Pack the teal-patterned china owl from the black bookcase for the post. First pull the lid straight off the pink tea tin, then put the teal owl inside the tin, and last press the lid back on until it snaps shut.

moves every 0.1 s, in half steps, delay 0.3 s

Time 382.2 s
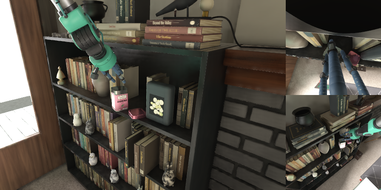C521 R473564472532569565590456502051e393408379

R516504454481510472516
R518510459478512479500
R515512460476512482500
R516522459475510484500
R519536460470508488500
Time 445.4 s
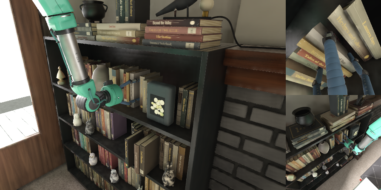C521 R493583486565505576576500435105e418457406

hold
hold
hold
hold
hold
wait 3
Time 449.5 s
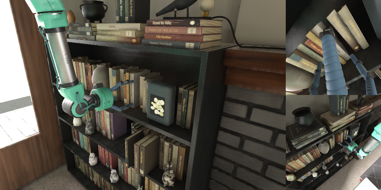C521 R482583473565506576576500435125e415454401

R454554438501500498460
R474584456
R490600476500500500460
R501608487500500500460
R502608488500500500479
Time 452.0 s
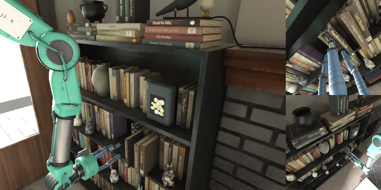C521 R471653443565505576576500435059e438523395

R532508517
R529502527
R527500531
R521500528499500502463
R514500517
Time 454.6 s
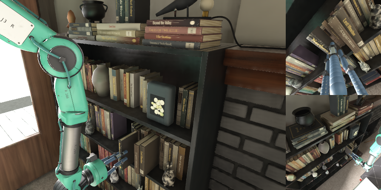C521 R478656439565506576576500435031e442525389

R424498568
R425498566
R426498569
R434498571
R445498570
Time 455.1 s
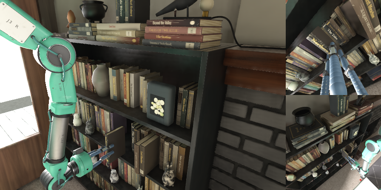C521 R460656451565506575576500435031e426526411

R475498566
R504500559
R521500546
R523498533
R514498517
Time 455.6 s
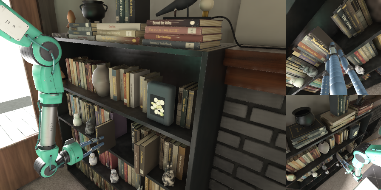C521 R443656472565505576576500435031e405526430

R504498505
hold
hold
R520498522
R539498546
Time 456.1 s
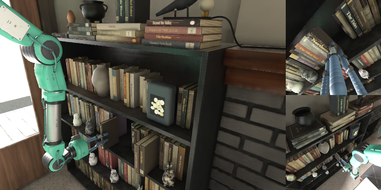C521 R447656479565506576576500435031e405525432

R550500562
R550500562
R550498559
R543500551
R534500542
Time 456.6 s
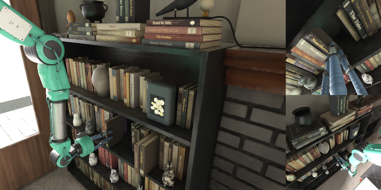C521 R453656486565505576576500435031e407525433

R525502530
R514508517
R505514507
R502510501
R500502500
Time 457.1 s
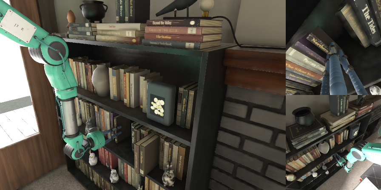C521 R464657500565505576576500435031e410526435

hold
hold
R500500500500500500518
hold
hold
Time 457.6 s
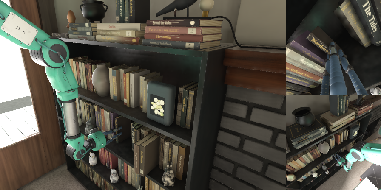C521 R466659502565505576576500435031e410528435

hold
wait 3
R501500498
hold
R502500496
R494500490
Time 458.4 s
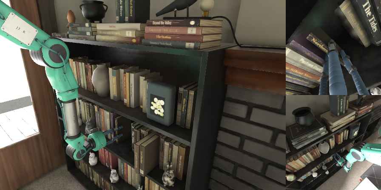C521 R466659502565505576576500435049e410528435

R479500475
R470498463
R468498458499500497500
R467500448495500493500
R466500433491498488500
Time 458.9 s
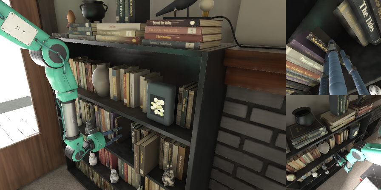C521 R464660499565506576576500435049e410528435

R474500418486498481540
R493498409481498476540
R509498409480498473540
R521498411479498472540
R526500411477498471540
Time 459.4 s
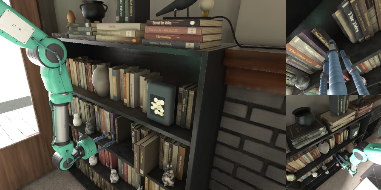C521 R455660482565506576576488436049e411528430

R527498412479498472540
R530498416479498472520
R537498424479498472500
R547500430479500472500
R560500437478500474500e558500420
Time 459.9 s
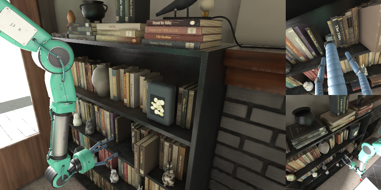C521 R460659458565506576570457444089e425529412

R567498445478498474500
R567500448478498474500
R562500454478498477500
R555500462481500480500
R545498468486500483500
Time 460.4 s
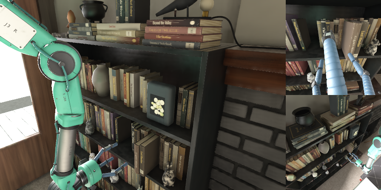C521 R472659441565505576558432455109e440529390

R534500475489500487500
R523500483493500492500
hold
hold
hold
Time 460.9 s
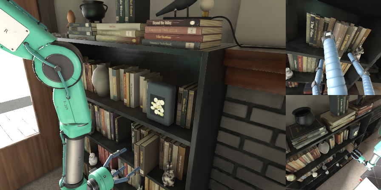C521 R488659429565505576542414470109e447528375

R500498500
hold
R500498500
hold
hold
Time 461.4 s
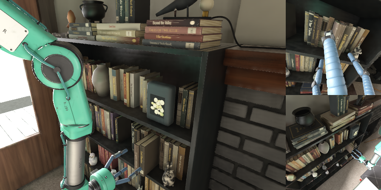C521 R489659429565505576541413471109e448528374

R515498515
R531498531
R535500535
R531500531
R527500531
R525498530499500502462
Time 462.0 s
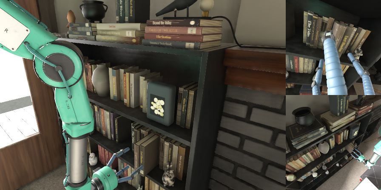C521 R492659432565505576541413471109e448528376

R517498514
R509500500
hold
hold
hold
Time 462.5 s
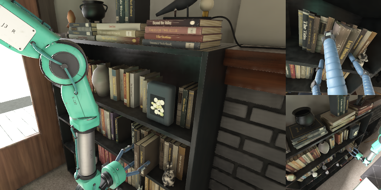C521 R499659439565505576541414471109e448527381

hold
hold
hold
hold
hold
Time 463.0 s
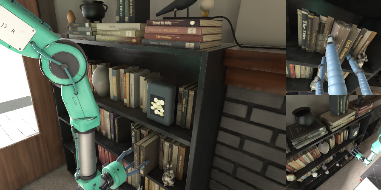C521 R500659439565505576541414471085e448527381

R500502500
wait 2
R491488491501500498500
R481478480
R473474467502500496500
R466482458
R459488455505500496500
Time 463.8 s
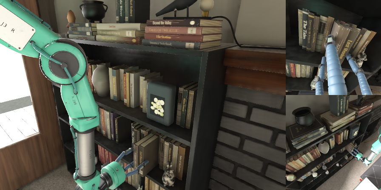C521 R499659438565506576541414471084e448527381

R451488464
R444492501
R436494538
R432494558
R431496563
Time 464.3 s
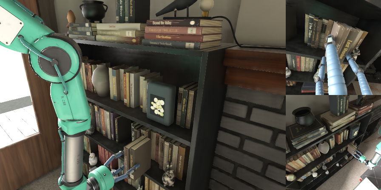C521 R487655427565506576542414471084e447524373

R431496563
R431496563
R430494562
R430496565
R433496564
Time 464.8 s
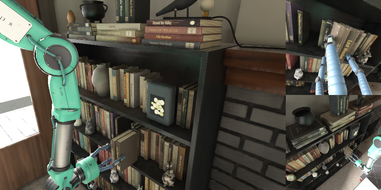C521 R468655443566506575541414471084e436525394

R439494562
R459496562
R483496559
R505496549
R515496535
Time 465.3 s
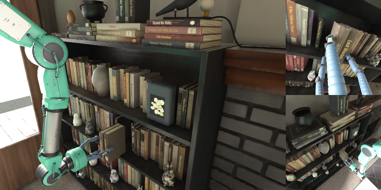C521 R451655460565506575541414471084e417525417

R511496517
hold
hold
hold
R500496500503500495500
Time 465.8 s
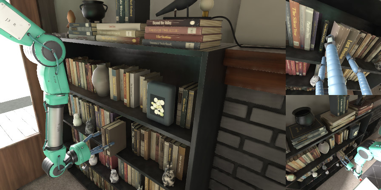C521 R452656470565506576542414471084e412524424

R504496502
R520496518505500496500
R537494536
R546494546
R546496546
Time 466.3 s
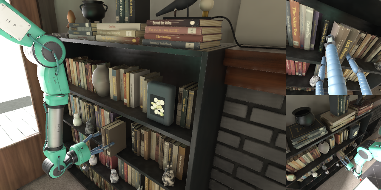C521 R453656470565505576541413471084e412525423

R546496546
R542498544
R539494542
R534496537
R528498531
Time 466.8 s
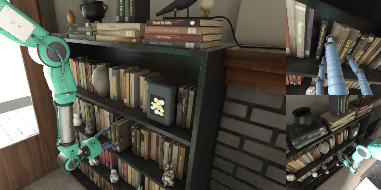C521 R465656483565504576541414470084e416525425

R522502523
R513508514501500498500
R505512507
R498508499
hold
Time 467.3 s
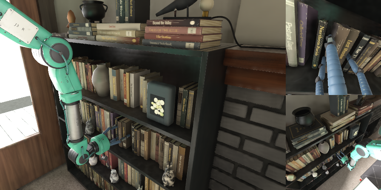C521 R473657492565504576541414470084e418527427

hold
R498498499
R498502499500500500515
hold
hold
hold
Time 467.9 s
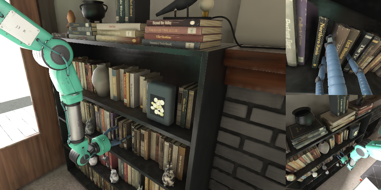C521 R473659492565505576541414471084e418528427

hold
hold
hold
R500500500
hold
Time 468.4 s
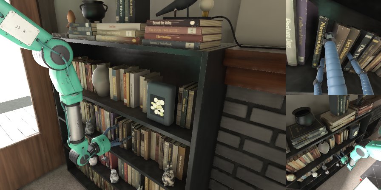C521 R473659492565505576541414471099e418528427

hold
R496500498
R484500484
R470498468
R464498457
R465498456
R460498448
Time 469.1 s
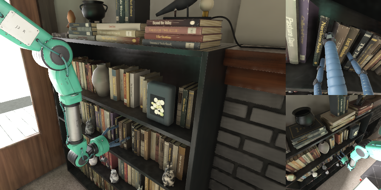C521 R471660490565505576541414471099e417529427

R458492438
R466482420499500502500
R478470406497500505500
R498460403498500508500
R515456406497502510500
